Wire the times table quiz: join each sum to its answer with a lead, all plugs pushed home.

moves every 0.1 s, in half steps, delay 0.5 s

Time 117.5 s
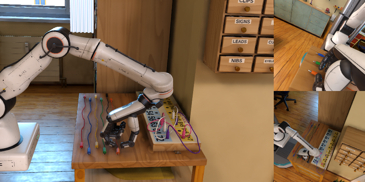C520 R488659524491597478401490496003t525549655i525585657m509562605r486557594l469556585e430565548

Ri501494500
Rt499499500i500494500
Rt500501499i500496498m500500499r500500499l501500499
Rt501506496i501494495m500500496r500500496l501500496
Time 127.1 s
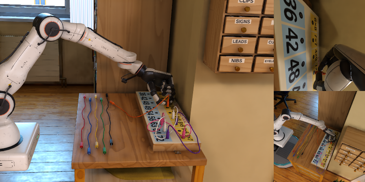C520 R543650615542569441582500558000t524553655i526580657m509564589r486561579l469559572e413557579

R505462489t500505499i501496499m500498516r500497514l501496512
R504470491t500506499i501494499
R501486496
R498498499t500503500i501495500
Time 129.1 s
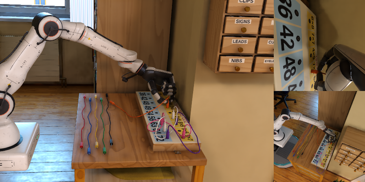C520 R544647614542569442582499558000t522554654i528579657m509561593r486558583l470558575e413557578

hold
hold
R498504499m500501500r499501500
R498506499t504509495i500490494m500500503r500500502l501499502
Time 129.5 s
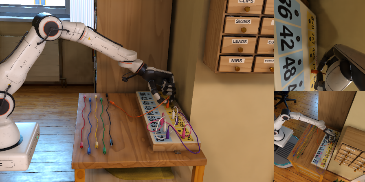C520 R544647614542569441582499558000t522554654i528578657m509563590r486559580l469559573e413557578

Rt503502498i499499497m500498510r500498509l502496504
R496502501t502496500i498506500m500499511r500498507l501497510
R491490510t503495500i499507500m499500509r500498511
R484472521i498507501m499500508l500500506
R478444529500500500500i499503500m500500503r500499504
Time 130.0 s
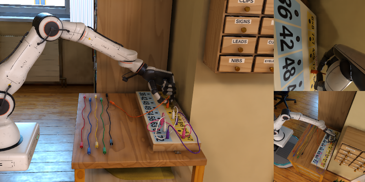C520 R544647614542569441582500558000t522554655i528578657m509564589r486560580l469559573e413557579

R473426532503500503500i499500500m500500503r500500502l500500502
R467412531512502509500t500501500m500500501r500500501
R456406528521502514500t500501500
R432434522530502520500
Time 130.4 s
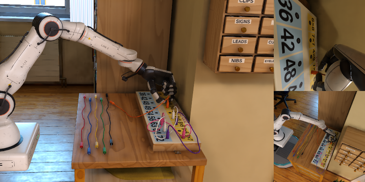C520 R543646616541569441582500558002t524549654i526584656m509562601r486557591l470556582e412557579

R415466515537502526500
R423488509535502526500
R441498503529502522500
R452502502528504520500
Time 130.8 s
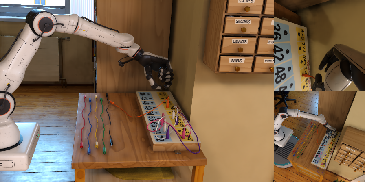C520 R536630623538574445582500557004t525549654i525585656m509562605r486557594l470556585e407553578

R452502500528504520500
R451502500526502519500
R452504500527502517500
R454504501527502517500
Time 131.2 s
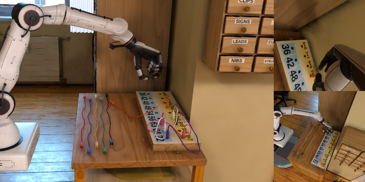C520 R520624627525590464582500557003t525549654i525585656m509562605r486557594l470556585e396546570

R448510501528502520500
R434526501531502523500
R418546504533502523500
R418566506530502520500i501499500
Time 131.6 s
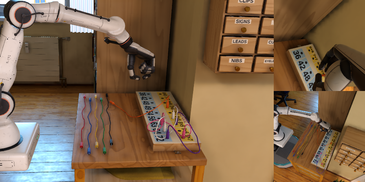C520 R509625629512598482583500555003t525549654i525585656m509562605r486557594l470556585e391543565

R426582506523502514500
R443588504514502510500
R460584502i499500500
R475572500
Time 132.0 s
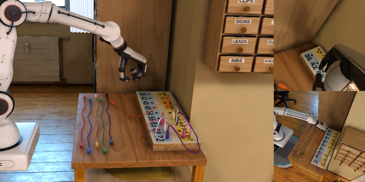C520 R495630631498600503584500555003t525549654i525585656m509562605r486557594l470556585e385541559

R485552500
R494524498
R497508497
hold
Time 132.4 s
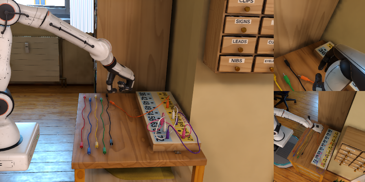C520 R480647633489598517584500554003t525549654i526584657m509562605r486557594l470556585e380540557

hold
hold
hold
hold
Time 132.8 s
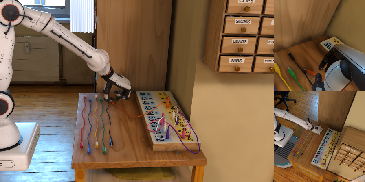C520 R478657634488598517584501554003t525549654i525585657m509562605r486557594l470556585e383540558

R499496498
hold
Ri501500500
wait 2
R497500503i499500500
R493502511500496500500
R490508516500494500500
R489514518501494498500
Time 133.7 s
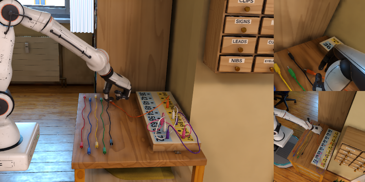C520 R477656633488598517584501554003t525549654i525585657m509562605r486557594l470556585e383540558

R492518516501494498500
R493520511
R497518503502498501500
R498514499
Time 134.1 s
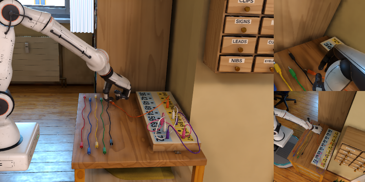C520 R477657635488598517584501555003t525549654i525585657m509562605r486557594l470556585e383540559

R499510498
R498508499
Rt500504500i501495500
hold
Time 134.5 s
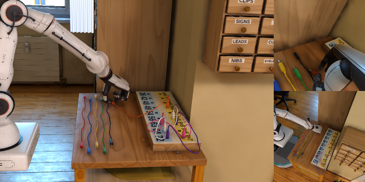C520 R475661638488598516581501558003t525549654i525585657m509562605r486557594l470556585e385541561

R499502498
R499500498t500498500i499500500
Rt500502499i500496498m500500499r500500498l501500499
Rt500506497i501493496m500500495r500500496l501500496
